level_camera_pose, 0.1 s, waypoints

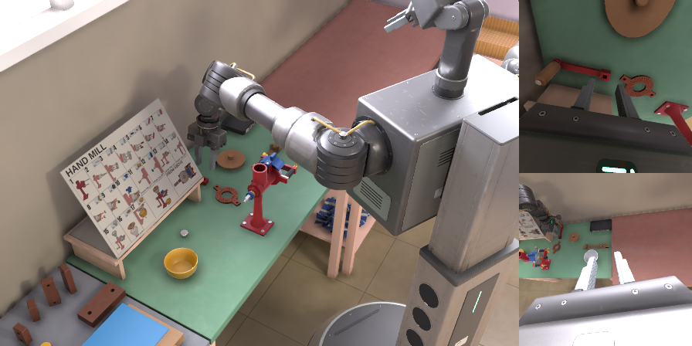R 386 796 1587, -70 66 27, 36 0 93, 32. L -162 1153 1384, -10 98 -17, 87 0 -49, 38. Base. Camera 1908, 0 65 76, 100 0 0
R596699647430566527536500593032 L460788596490598483587500451038 B500500500

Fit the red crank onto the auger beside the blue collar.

R597699647430566528537500593032 L459795595491598483587500451038 B500500499
